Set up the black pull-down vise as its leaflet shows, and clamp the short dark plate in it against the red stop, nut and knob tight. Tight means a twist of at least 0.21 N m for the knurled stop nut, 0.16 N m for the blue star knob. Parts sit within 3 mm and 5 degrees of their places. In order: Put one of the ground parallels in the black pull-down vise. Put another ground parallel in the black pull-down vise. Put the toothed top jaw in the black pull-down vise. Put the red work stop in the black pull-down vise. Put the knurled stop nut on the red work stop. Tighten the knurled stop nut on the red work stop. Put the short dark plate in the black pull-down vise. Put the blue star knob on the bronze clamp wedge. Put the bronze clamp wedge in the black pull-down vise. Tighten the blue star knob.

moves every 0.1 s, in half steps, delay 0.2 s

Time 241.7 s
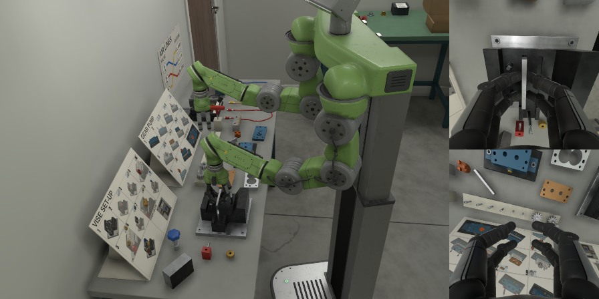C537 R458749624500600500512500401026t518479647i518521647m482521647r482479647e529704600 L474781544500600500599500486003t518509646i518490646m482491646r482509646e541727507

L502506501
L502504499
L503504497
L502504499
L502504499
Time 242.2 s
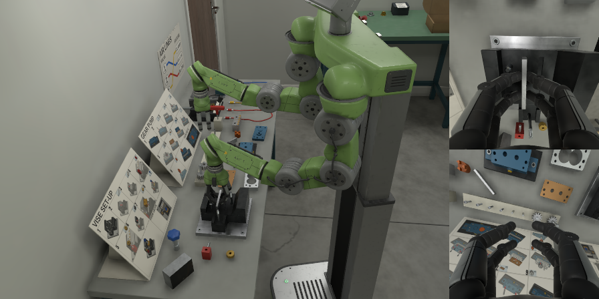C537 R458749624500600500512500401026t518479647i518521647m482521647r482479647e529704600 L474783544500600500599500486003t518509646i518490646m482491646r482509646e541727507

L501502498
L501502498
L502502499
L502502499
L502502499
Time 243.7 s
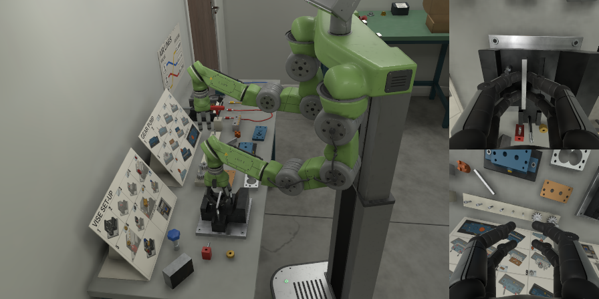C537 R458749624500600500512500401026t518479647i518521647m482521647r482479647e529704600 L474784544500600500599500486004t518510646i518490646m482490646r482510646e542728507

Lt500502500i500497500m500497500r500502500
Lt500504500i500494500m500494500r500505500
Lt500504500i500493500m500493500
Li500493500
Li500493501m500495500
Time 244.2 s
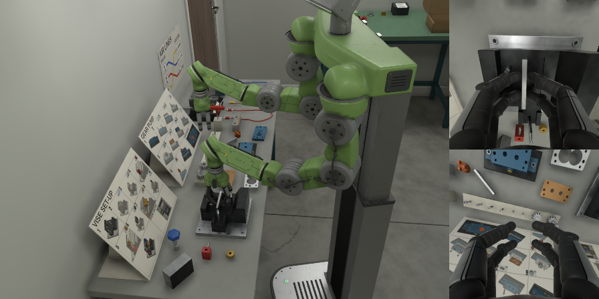C537 R458749624500600500512500401026t518479647i518521647m482521647r482479647e529704600 L474785544500600500599500486012t518514646i518487646m482487646r482514647e542728507

R503502503500498500500 L501492498m500496501
R507506511500494500500 L501482498m500496501
R518514524500488500500 L496464493i500496501
R529524542500482500500 L493446481
R539534559500476500500 L483444458i500502500m500501500
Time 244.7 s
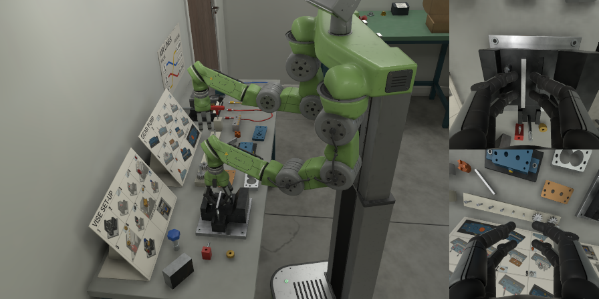C537 R459749625500600500514500401026t518479647i518521647m482521647r482479647e529704600 L474783544500600501599500486019t518516646i518481646m482482646r482517647e542727507

R548542571502470501500 L471458429i500504500m500502500
R550546577501466502500 L462474410m500503500
R551548580502464501500 L460488403
R548548577502466501500 L464494402
R545550574502468501500 L472496404
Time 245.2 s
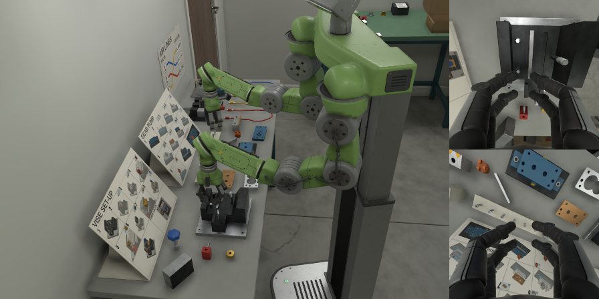C537 R468759641500600499536499407026t518479647i518521647m482521647r482479647e534708603 L468772531500600501599500486018t518516646i518482647m482482647r482517647e539723503

R541554564502472501500 L484496408498500501500
R536558554502478501500 L493498410
R528562540502482501500 L499498412
R519564527502488501500 L502496415
R511556514502494501500 L505496420
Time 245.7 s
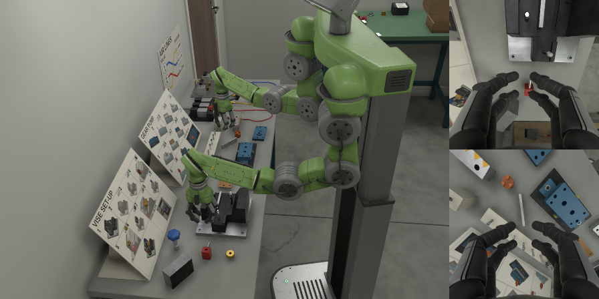C537 R479775661500600499561499420026t518479647i518521647m482521647r482479647e537714610 L461772504500600500599500486017t518516646i518483647m482483647r482517647e537723494

R505542504 L508498423
R502524499 L511500426
R502510499 L513498429
L514498431
L516498434
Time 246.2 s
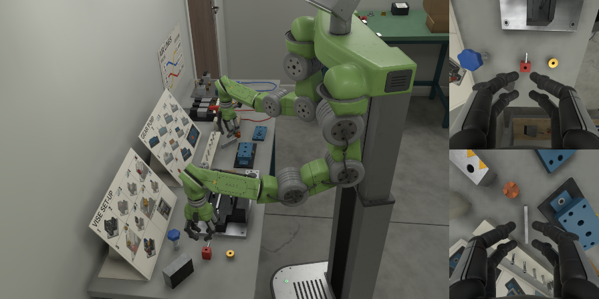C537 R481786664500600499564500423026t518479647i518521647m482521647r482479647e537717611 L463771486500600500599500486017t518516646i518483647m482483647r482517647e538724490

L515498444
R501498498 L511498457
L508498473
Re500530500 Le492516498
hold
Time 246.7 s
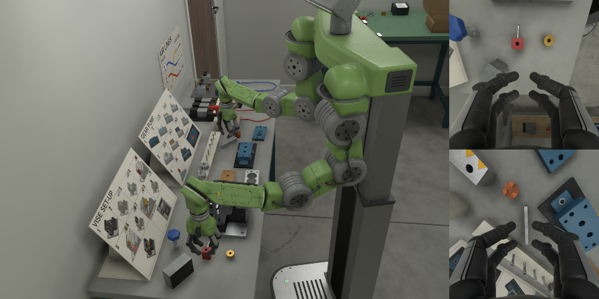C537 R481787664500600500564500423026t518479647i518521647m482521647r482479647e537718610 L466771471500600500599500486017t518516646i518483647m482483647r482517647e540724485

hold
hold
hold
hold
hold
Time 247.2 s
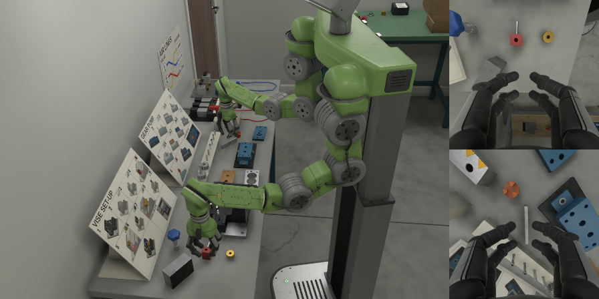C537 R481787664500600500564500423026t518479647i518521647m482521647r482479647e537721610 L466771470500600500599500486017t518516646i518483647m482483647r482517647e540725485

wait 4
R502508494500498500500e501494498 L502498499t500506500i500495500m500494500r500505500
R503522490 Lt500511500i500489500m500489500r500511500
R503536490 Lt500512500i500488500m500488500r500512500
R502542492 Li500491500r500509500
R504536495
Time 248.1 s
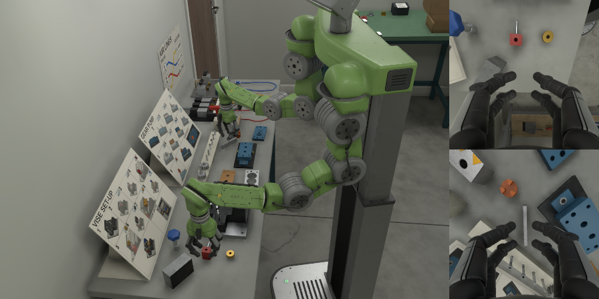C537 R481791662500600500565500424026t518479647i518521647m482521647r482479647e537722610 L466771470500600500599500486036t518526647i518475647m482475647r482525647e540725485

R503528497 Lm500498500
R502514499
R502504499 L502498499
hold
hold
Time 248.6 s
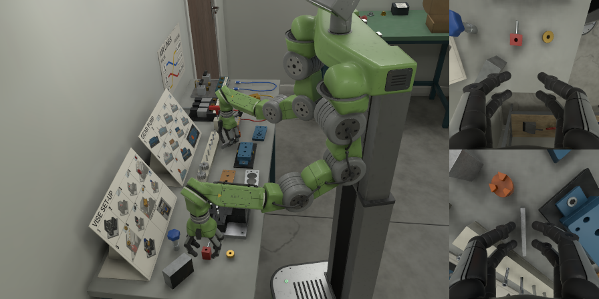C537 R481797662500600500565500424026t518479647i518521647m482521647r482479647e537724610 L466771470500600500599500486044t518530647i518470647m482470647r482530647e540725485

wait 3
Rt500505500i500495500m500495500r500505500
hold
Rt500505500i500495500m500495500r500505500
Rt500505500i500494500m500494500r500506500
Rt500505500i500495500m500495500r500505500
Rt500505500i500494500m500494500r500506500
